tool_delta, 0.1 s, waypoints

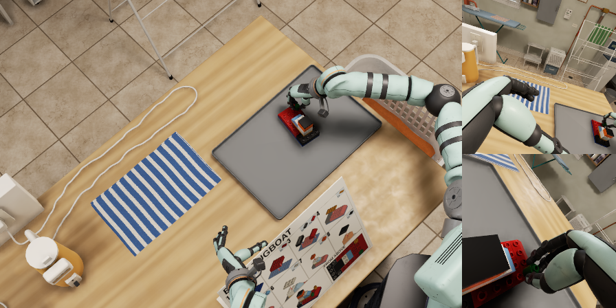R 78 1651 859, -3 100 -4, -90 -1 43, 7, tips 12 29 104, 23 49 106, 4 49 105. L -73 1339 367, 43 53 73, 90 -19 -39, 81, tips 13 10 103, 18 -89 104, 3 -90 105. Base. Camera 1701, -7 92 39, 100 8 0

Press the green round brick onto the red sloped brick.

R500500498498500500504t500498500i500502500m500503500 L500501500499499500500i500500500m500500500 B500500500
